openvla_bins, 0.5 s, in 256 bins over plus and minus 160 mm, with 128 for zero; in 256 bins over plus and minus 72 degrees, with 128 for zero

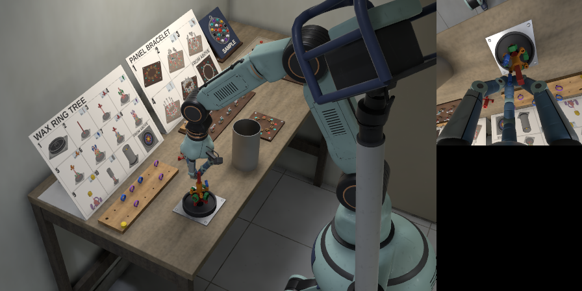R -64 80 1554, -4 74 68, -98 11 -18, 2, tips 0 -8 147, 8 5 147, -9 5 146. Base. Camera 1186, 1 -76 -65

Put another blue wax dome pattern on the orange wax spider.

127 132 130 127 127 127 0 128 128 128 128 128 128 128 128 128 128 128 128
